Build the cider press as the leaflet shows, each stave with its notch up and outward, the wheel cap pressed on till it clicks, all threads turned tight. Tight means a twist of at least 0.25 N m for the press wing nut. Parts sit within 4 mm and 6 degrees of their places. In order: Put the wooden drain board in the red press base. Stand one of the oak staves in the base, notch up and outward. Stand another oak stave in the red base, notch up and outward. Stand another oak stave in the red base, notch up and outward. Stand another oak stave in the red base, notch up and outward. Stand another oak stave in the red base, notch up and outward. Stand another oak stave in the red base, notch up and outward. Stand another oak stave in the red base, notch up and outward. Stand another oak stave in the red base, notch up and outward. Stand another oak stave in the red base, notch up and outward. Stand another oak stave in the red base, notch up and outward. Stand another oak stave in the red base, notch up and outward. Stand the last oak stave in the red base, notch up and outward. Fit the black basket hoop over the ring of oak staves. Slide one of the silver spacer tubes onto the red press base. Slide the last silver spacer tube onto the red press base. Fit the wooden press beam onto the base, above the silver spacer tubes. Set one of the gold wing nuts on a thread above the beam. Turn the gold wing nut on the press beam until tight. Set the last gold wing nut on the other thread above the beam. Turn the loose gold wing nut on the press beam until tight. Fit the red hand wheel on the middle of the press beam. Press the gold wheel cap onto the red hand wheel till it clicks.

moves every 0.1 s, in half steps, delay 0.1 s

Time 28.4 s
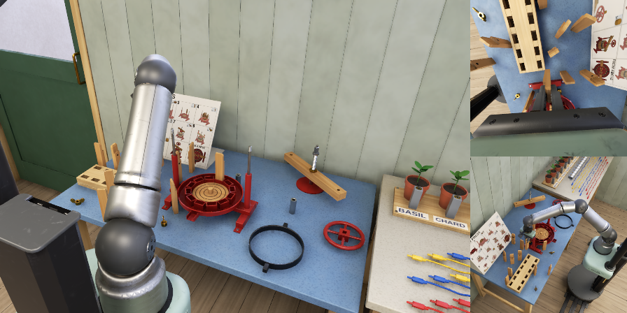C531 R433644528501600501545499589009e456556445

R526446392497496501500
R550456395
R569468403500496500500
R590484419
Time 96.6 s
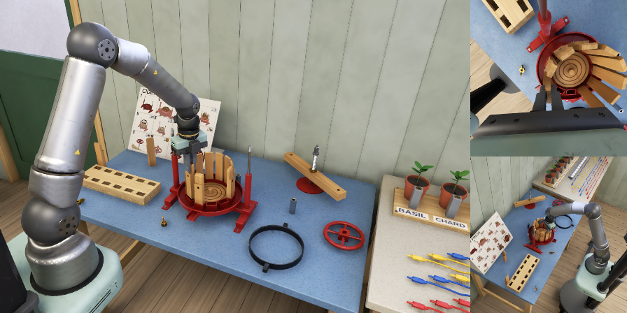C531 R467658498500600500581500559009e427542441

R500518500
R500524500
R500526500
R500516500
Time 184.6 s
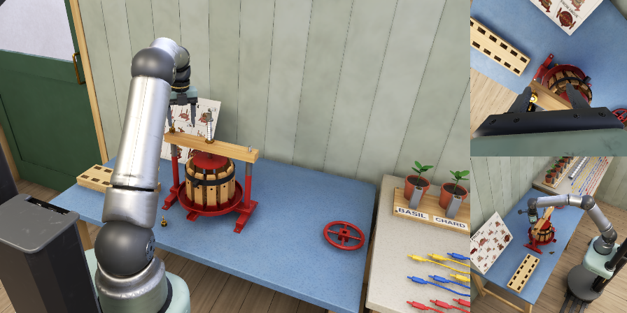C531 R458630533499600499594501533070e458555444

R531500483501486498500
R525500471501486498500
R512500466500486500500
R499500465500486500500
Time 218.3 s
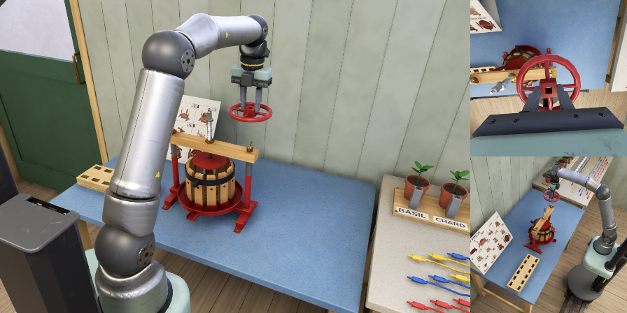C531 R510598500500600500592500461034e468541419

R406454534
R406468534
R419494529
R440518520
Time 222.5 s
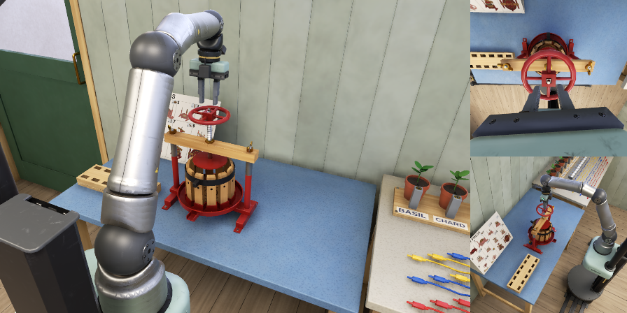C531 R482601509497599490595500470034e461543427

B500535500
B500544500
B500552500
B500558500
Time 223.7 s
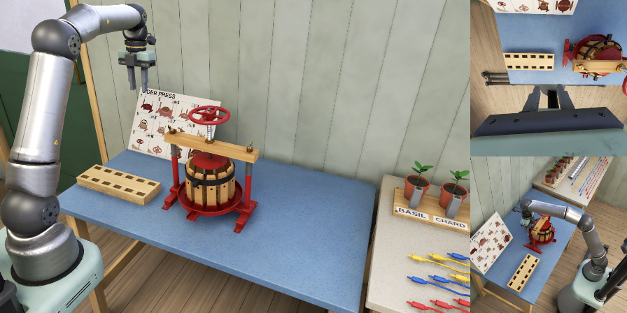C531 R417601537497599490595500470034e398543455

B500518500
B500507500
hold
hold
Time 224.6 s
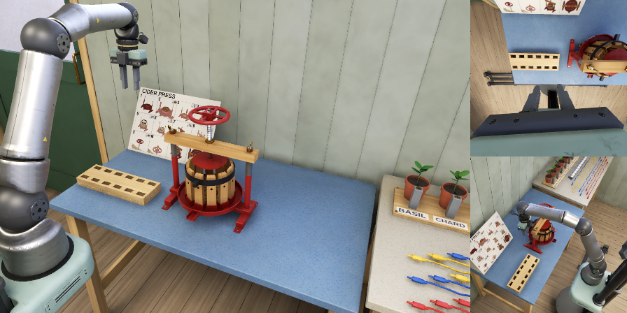C531 R414600539497599489596500471034e395544459

R533530529481476505500
R548556531472466504500
R559578529468462504500
R562590522467460501500
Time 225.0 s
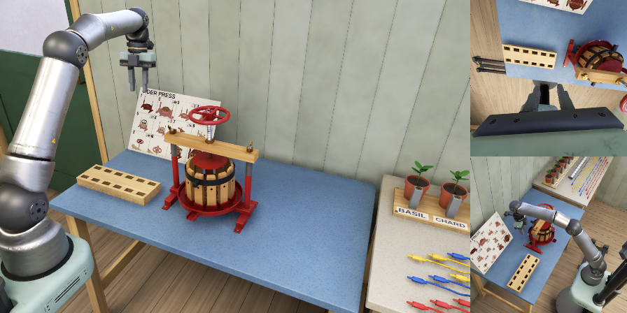C531 R425611546498595469600500495034e402561477

R563596511466460499500
R560598506467460497500
R561598499470462494500
R560598492473464491500
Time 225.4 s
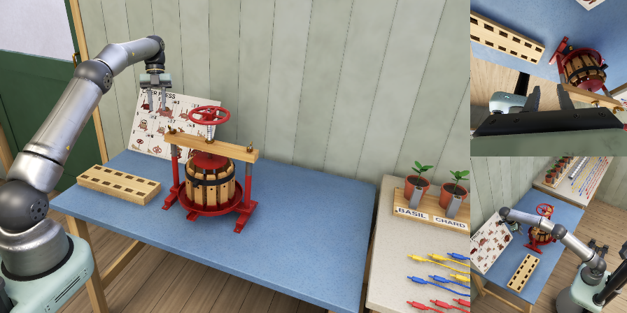C531 R438633547513584448597500525034e406582491

R557598487474468489500
R556600485476468490500
R553600483479470489500
R548600479481472488500
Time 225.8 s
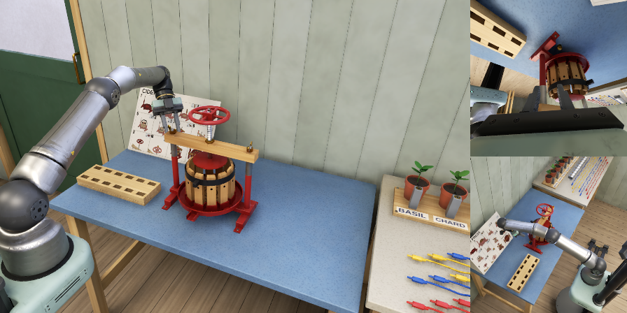C531 R451655544533572439588500547034e406592496

R543604479483476489500
R539604479487478490500
R531602483489482491500
R521594485492486492500
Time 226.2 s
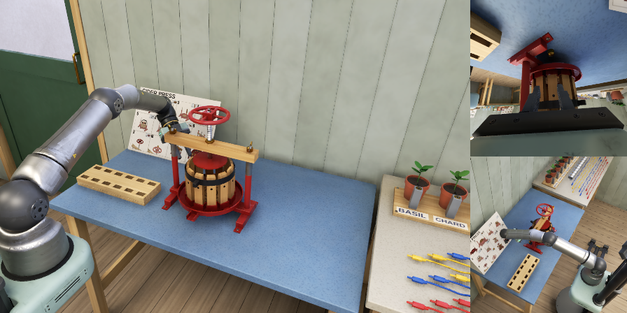C531 R460678540548561437579500561034e406602499

R515578491495492496500
R509558495498496499500
R503538499
R500520500
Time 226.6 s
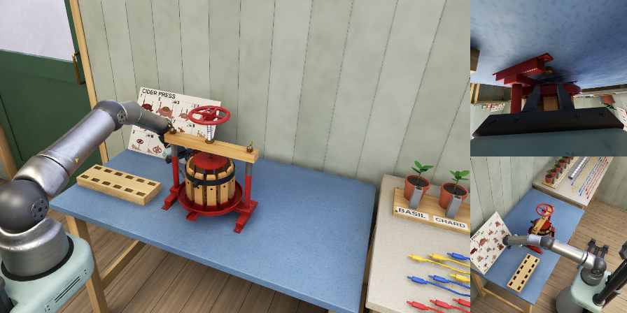C531 R462692538552559438576501565034e406611501

hold
R500502500
hold
hold
R508510492507498505497
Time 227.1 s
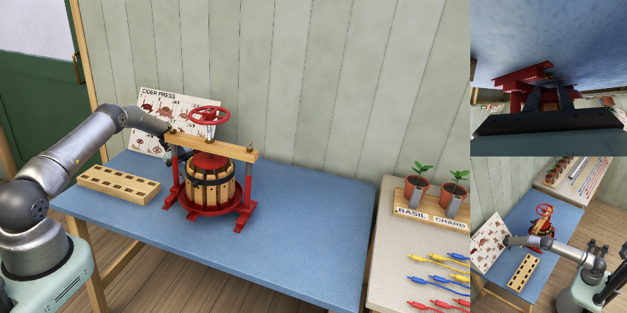C531 R462693538552559438576500565034e406612501

R514518482515494511500
R517520479515494511500
R517522481511496509500
R516524483506498507500
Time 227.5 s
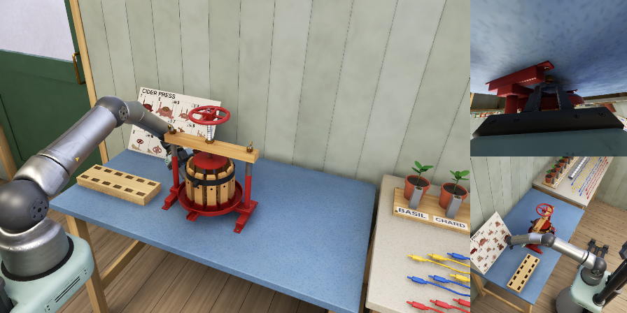C531 R465697535550567446574499567031e410603498

R513518484
R509516489
R508514490
R508510492
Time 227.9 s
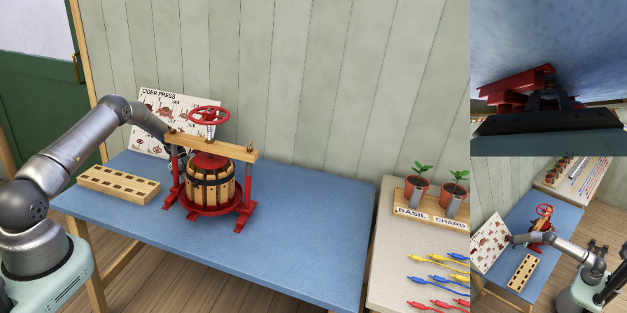C531 R468701532549569447574500568031e412604498

R504506495
hold
hold
R500500500500500500469
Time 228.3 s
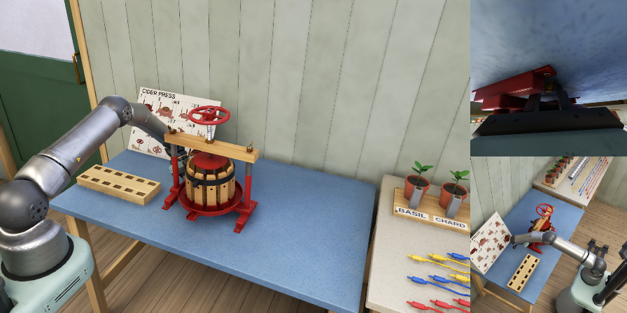C531 R468702531549569447574500568031e412604498

hold
hold
hold
R499498502
R495490507
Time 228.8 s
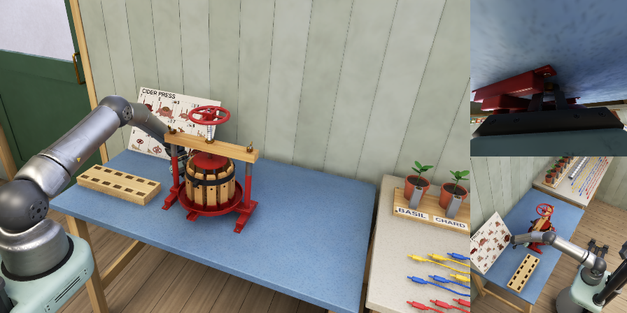C531 R468702531549569447574500568021e412604498

R488482512
R482474518
R479470524
R475462529
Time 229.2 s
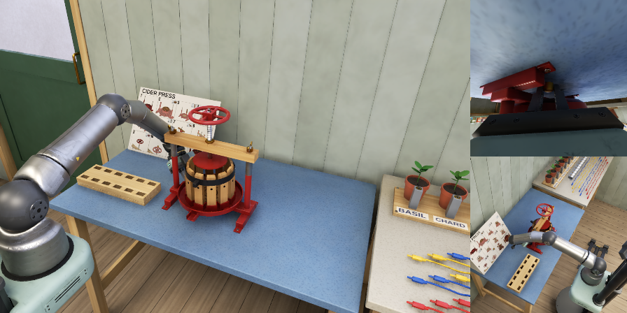C531 R465696535549569447574500568021e410602498

R472454530
R475436524
R480420518
R484406513
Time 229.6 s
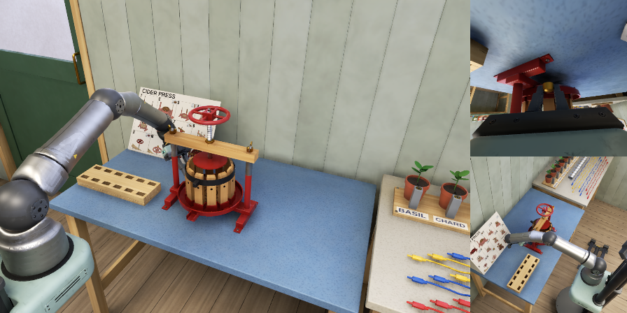C531 R459680541549569447574500568021e406596497

R488400508
R492396503
R496396500
R498396499
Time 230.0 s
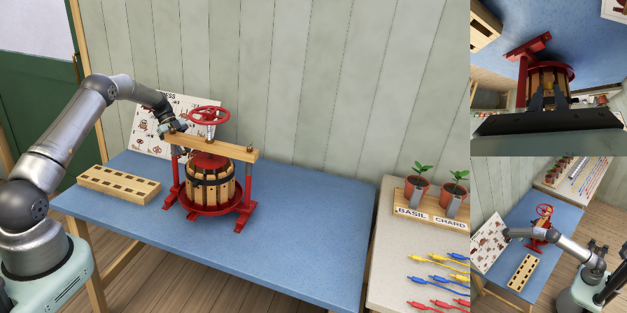C531 R457660541549570447574500568021e404584493

R499396497
R502396494
R506398490
R512398486
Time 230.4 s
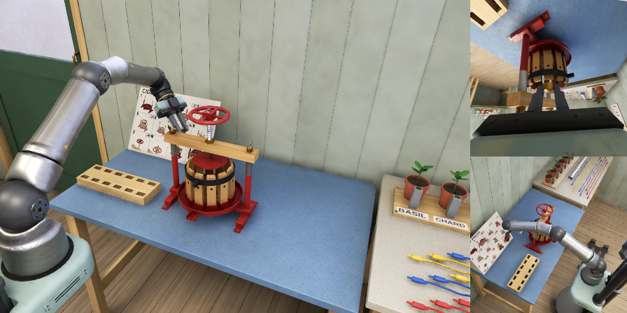C531 R458634540549569447574500568021e402574487

R517398481
R522402474
R525406467500498500500
R531410461
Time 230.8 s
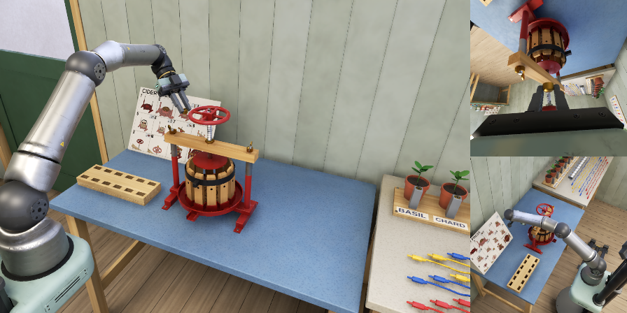C531 R463612533549570448573500568021e403565481

R536414456
R542422451498498499500
R545430445
R546446441500498500500
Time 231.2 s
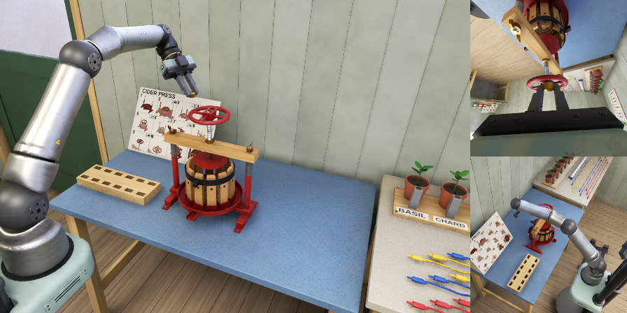C531 R473595522550569448572500569021e404557472

R548466442
R545486445500498500500e513472458
R536504454
R528522464501498498500
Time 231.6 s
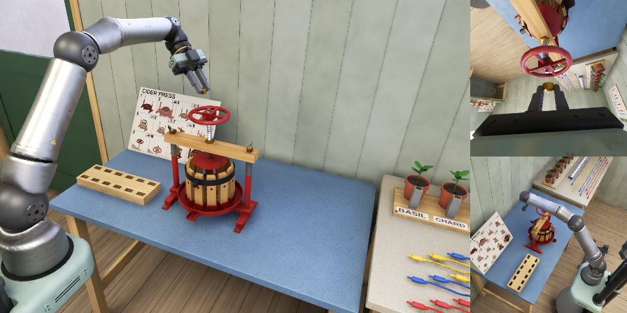C531 R481593512550570449571500570021e407551463

R519532475
R511530485500498500500
R505526493
R501516498
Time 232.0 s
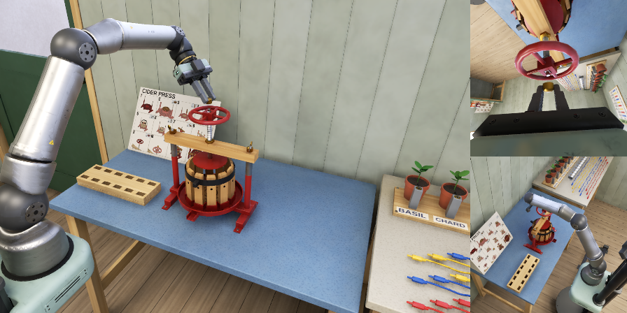C531 R484600508551569449570500571021e407549461

hold
hold
R500500500
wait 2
R502504501
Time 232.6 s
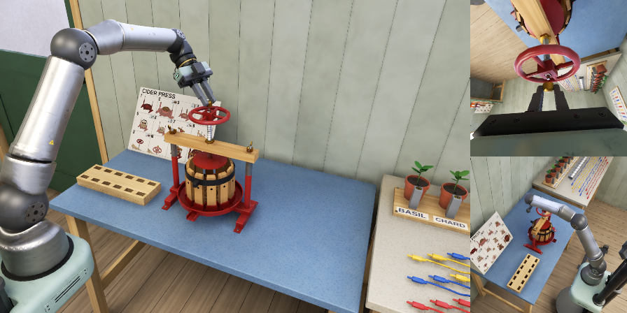C531 R484600508551569450570500571021e407549461

R502508501
R502510501
R500510500
R500510500
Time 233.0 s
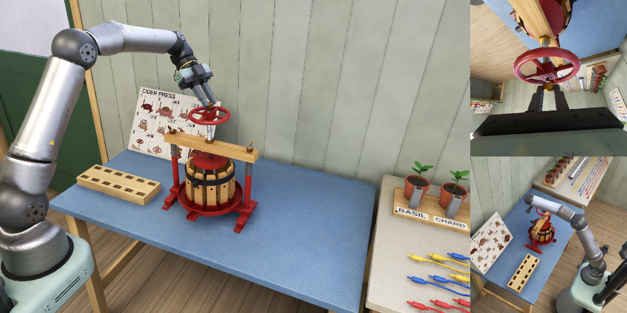C531 R485602508551569450570500571021e408550461

R500508500
R500508500
R500506500
hold
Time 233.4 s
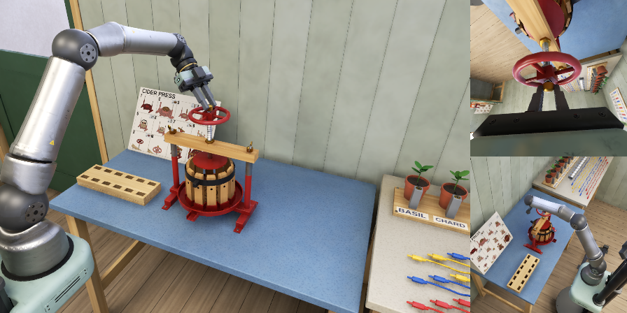C531 R485604508551569449570500571021e408550461

hold
R500504500
R500508500
R500508500
R500508500
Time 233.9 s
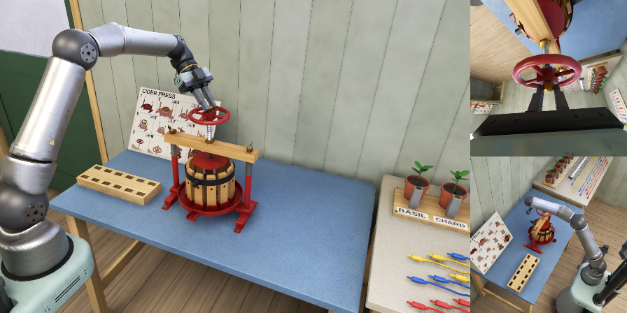C531 R485605508552569450570499571021e408550462

R501510498
R501512498
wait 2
R501502498
R500496500
R500494500
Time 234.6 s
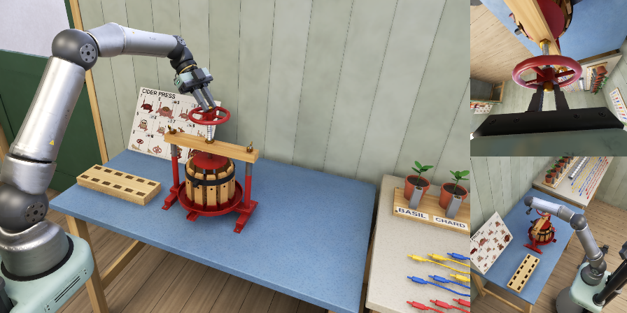C531 R485605508552569450570500571021e408550462

hold
hold
R500494500500500500515
hold
hold
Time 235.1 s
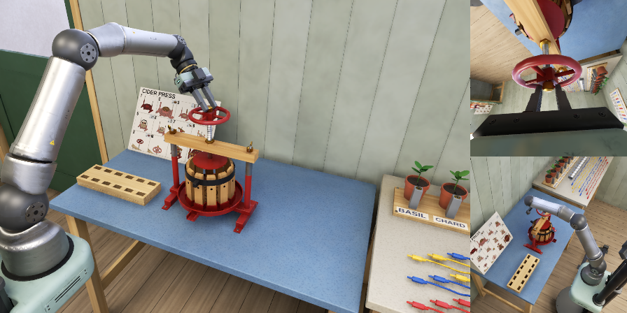C531 R485604508551570450570499571036e408550461

hold
R495492507
R486474514
R472458521500500500540
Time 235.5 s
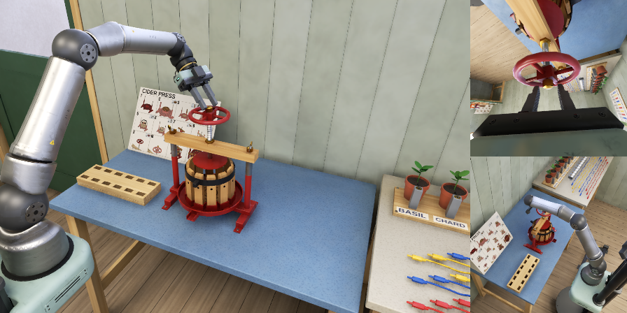C531 R482600510551570450570500571037e407550462

R458446528500502500540
R446442531500502500529
R434446533
R435452527
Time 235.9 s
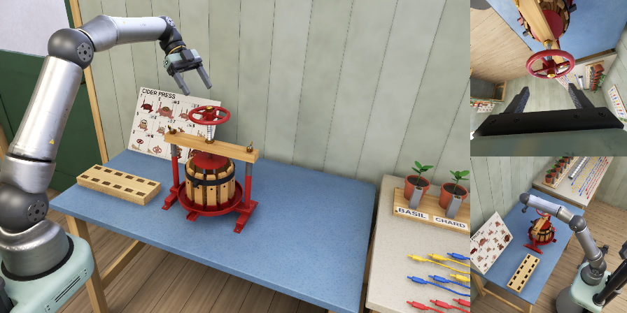C531 R471589516551570450571499571080e403550464

R446464521
R464476513
R482488508
R492496503
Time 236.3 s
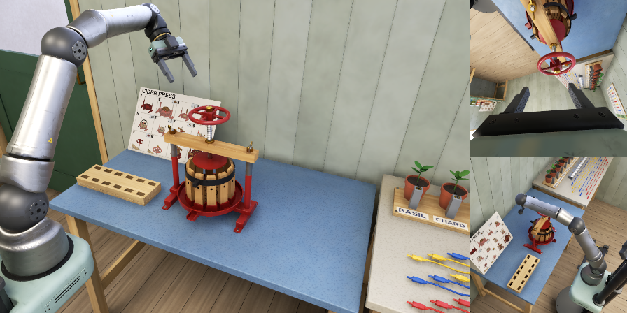C531 R463583519551570450571499571080e400550465

hold
hold
hold
hold
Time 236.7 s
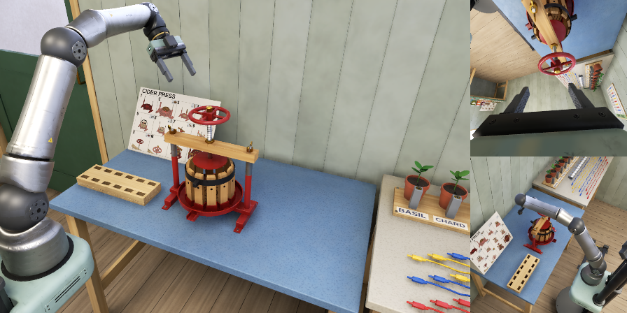C531 R462583519551570449571499571080e400550465

hold
hold
hold
hold
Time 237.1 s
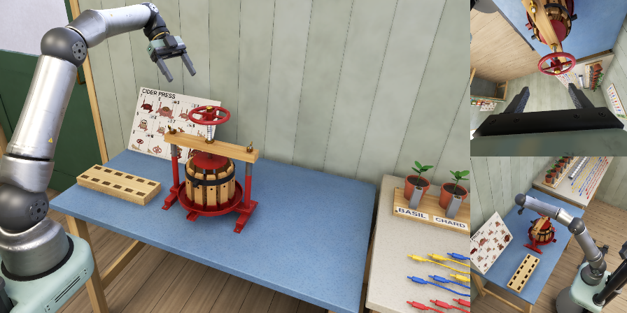C531 R462583519551570449571499571080e400550465

hold
hold
hold
hold
